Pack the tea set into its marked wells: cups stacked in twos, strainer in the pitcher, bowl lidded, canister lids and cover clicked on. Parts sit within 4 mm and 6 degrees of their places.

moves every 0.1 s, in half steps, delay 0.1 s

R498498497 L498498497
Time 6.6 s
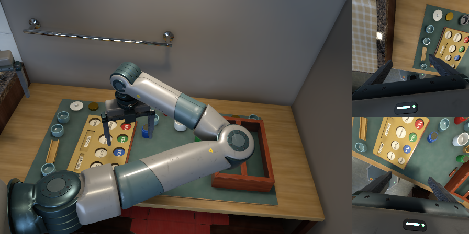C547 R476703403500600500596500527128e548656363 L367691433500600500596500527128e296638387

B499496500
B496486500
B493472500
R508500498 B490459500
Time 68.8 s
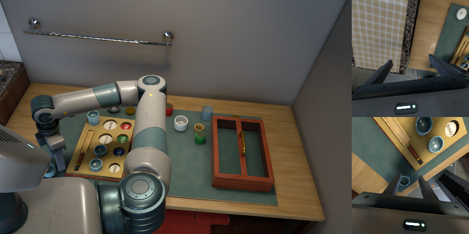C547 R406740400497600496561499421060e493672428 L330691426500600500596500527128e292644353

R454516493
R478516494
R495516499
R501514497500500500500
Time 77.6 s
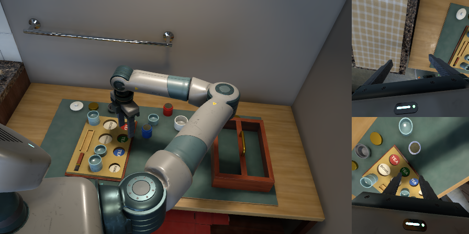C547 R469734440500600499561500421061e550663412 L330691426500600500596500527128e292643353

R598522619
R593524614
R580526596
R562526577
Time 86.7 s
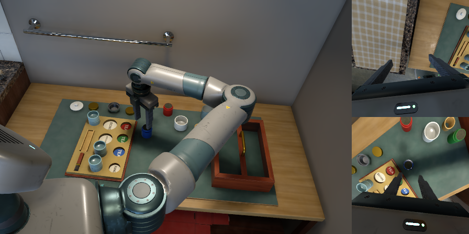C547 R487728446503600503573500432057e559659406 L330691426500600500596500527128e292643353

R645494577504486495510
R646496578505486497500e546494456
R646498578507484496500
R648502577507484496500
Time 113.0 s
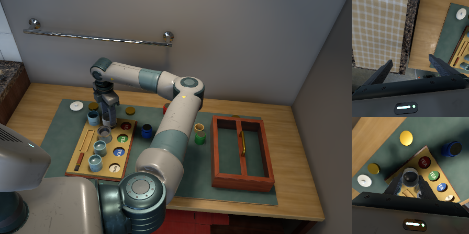C547 R446743460500600500561500421056e523668424 L330691426500600500596500527128e292643353

R503498498
R503500498
R503510498
R501520497
R501524497
R499522498
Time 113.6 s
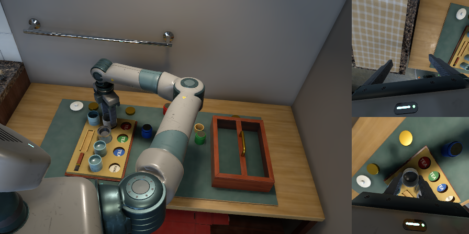C547 R447745460500600500561500421056e523669424 L330691426500600500596500527128e292643353

R499514498
hold
hold
R501502497500500500511
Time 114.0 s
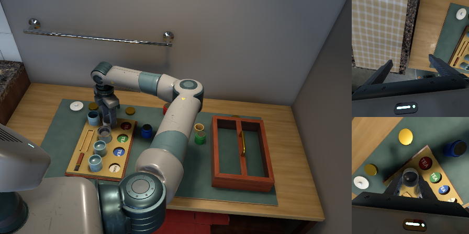C547 R447748460500600500561500421056e523670424 L330691426500600500596500527128e292643353

hold
hold
hold
R502494499
R502482499
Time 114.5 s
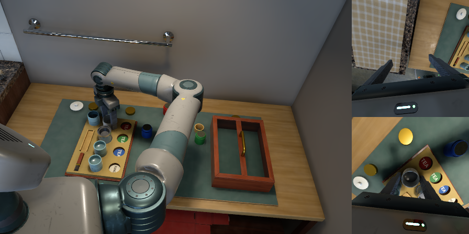C547 R446748460500600500561500421067e523671424 L330691427500600500596500527128e292643353

R502466499
R501450497
R497440499500498500500
R485436509502490499500
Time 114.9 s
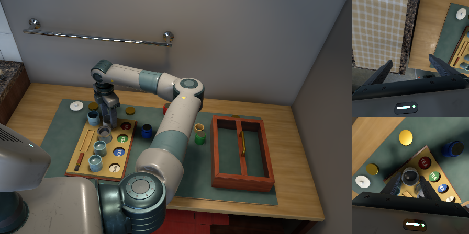C547 R447744460500600500562500421067e523669424 L330691426500600500596500527128e292643353

R466438520502478499500
R439446538504462495500
R418460553506450494500
R400474566508438493500
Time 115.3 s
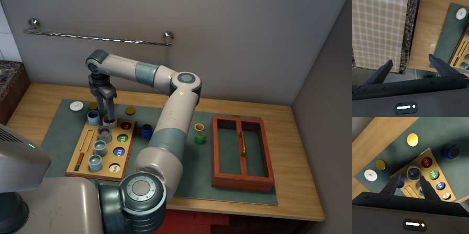C547 R442735463501600501569500428067e518664425 L330691426500600500596500527128e292643353

R390490572509432495460
R386504575511430496460
R384516576511430496476
R388528573512432497500
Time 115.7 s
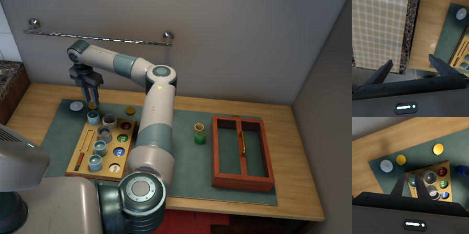C547 R425732475503600505590499456027e498662429 L330691426500600500596500527128e292643353

R396538568512436497500
R417546556512446500500
R438550541509460499500
R466550525507476500500
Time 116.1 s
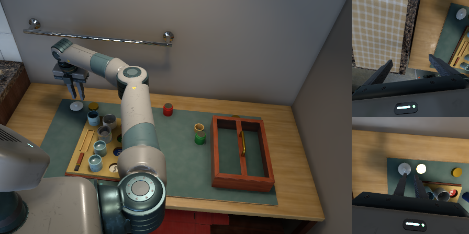C547 R408738486502599511600499490026e476664427 L330691426500600500596500527128e292643353

R484546512
R498534504
R502524499
hold
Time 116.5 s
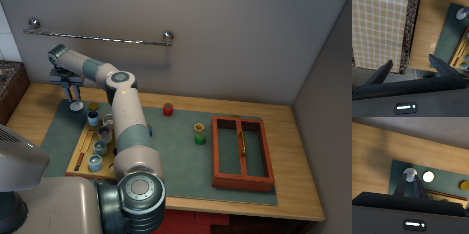C547 R403745489501599514600499501026e469668425 L330691426500600500596500527128e292643353

hold
hold
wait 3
R505498497
hold
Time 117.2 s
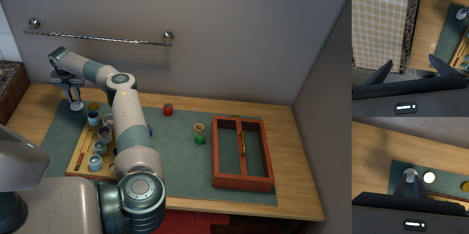C547 R403747489500599514600499501026e469669425 L330691426500600500596500527128e292643353

hold
hold
hold
R502514496
R502528496
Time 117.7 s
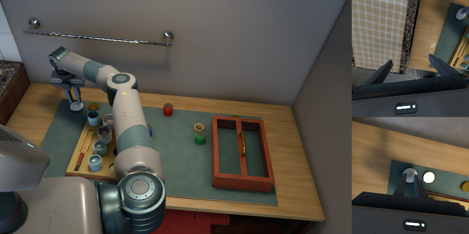C547 R404747489500599514600499501026e469669425 L330691426500600500596500527128e292643353

R504534495
R503528498
R503516498
R502506496500500500474
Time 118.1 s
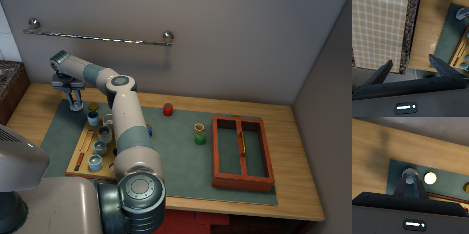C547 R404752489501599514600499501026e469672425 L330691426500600500596500527128e292643353

R502500496
hold
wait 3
R503494498
R503476498
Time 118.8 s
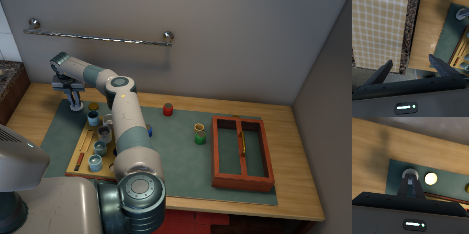C547 R404753489501599514600499501014e468673425 L330691426500600500596500527128e292643353

R505454497
R518428487
R538414473
R565406457
